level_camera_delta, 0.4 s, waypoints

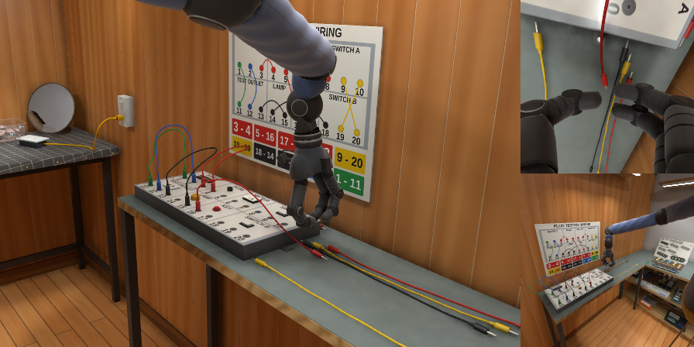R 130 463 1117, 13 99 -4, 67 -6 74, 14, tips 0 -19 159, 15 17 160, -15 17 160. Base. Camera 546, 0 30 95, 100 -1 0

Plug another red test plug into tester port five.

R490571501518474524496t500502499i500498499m500498500 B500500500
